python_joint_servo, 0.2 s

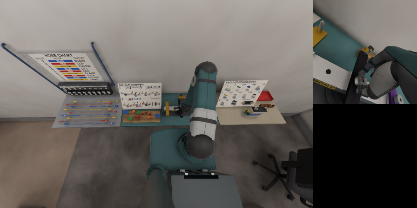R joints 12 72 118 -47 0, 475 -74 94, 0 0 -100, 98 -21 0, 10, tips 8 28 124, 20 62 126, 6 44 74. Torso joints 964. Head 0 62. Camera 5 173 1037, 47 0 -88, 0 -100 0
arm.servo_j([0.211, 1.256, 2.065, -0.826, -0.001])
arm.gripper.move(0.010)
arm.move_thumb(0.008, 0.028, 0.124)
arm.move_index(0.020, 0.062, 0.126)
arm.move_middle(0.006, 0.044, 0.074)
torso.move(0.964)
head.move(0.001, 1.083)

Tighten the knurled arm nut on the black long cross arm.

arm.servo_j([0.212, 1.255, 2.066, -0.826, -0.002])
arm.gripper.move(0.000)
arm.move_thumb(0.017, 0.034, 0.123)
arm.move_index(0.017, 0.056, 0.124)
arm.move_middle(0.006, 0.044, 0.073)
